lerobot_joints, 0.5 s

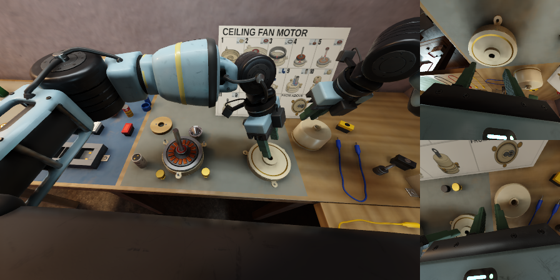R joints 126 58 -87 114 84 -85 -132, 521 -275 943, 26 4 -97, 14 -99 0, 21. L joints 122 3 -91 85 -70 66 -40, 427 -153 915, -23 -44 -87, 88 -47 0, 60. Torso joints 361. Base. Camera 202 5 1250, 57 4 -82, 6 -100 0
{"right_j1.pos": 125.7, "right_j2.pos": 58.4, "right_j3.pos": -87.3, "right_j4.pos": 114.0, "right_j5.pos": 84.5, "right_j6.pos": -85.1, "right_j7.pos": -132.3, "right_grip.pos": 19, "left_j1.pos": 121.6, "left_j2.pos": 2.8, "left_j3.pos": -90.8, "left_j4.pos": 85.4, "left_j5.pos": -70.4, "left_j6.pos": 65.6, "left_j7.pos": -39.7, "left_grip.pos": 55, "t1.pos": 360.6, "forward.pos": 0.0, "left.pos": 0.0, "turn_left.pos": 0.0}

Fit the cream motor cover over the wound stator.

{"right_j1.pos": 125.7, "right_j2.pos": 58.3, "right_j3.pos": -87.3, "right_j4.pos": 113.8, "right_j5.pos": 84.5, "right_j6.pos": -85.1, "right_j7.pos": -132.4, "right_grip.pos": 19, "left_j1.pos": 117.3, "left_j2.pos": -0.2, "left_j3.pos": -94.0, "left_j4.pos": 83.4, "left_j5.pos": -74.3, "left_j6.pos": 61.6, "left_j7.pos": -39.6, "left_grip.pos": 55, "t1.pos": 360.6, "forward.pos": 0.0, "left.pos": 0.1, "turn_left.pos": 0.0}
